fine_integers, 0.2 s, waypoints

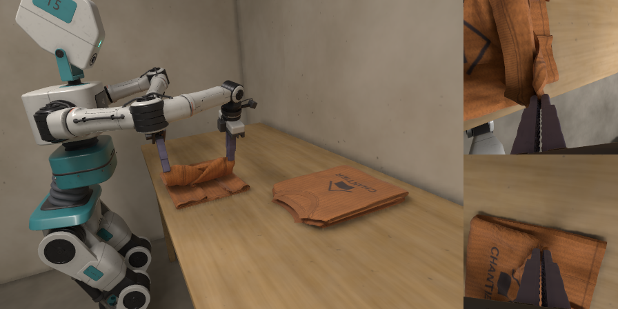R 568 -150 908, -5 32 -95, 13 -94 -32, 4. L 333 -167 908, 7 -53 -85, 11 -84 53, 4. Base. Camera 368 -1214 1284, 18 93 -32, 97 -22 -10
56770,-14977,90792,-28057,-2014,354,398,33267,-16730,90812,25743,1675,432,418,0,0,0

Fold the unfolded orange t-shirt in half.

57309,-16592,88989,-28005,-1991,344,142,33756,-18404,88995,25505,1642,511,0,-1,1,-3
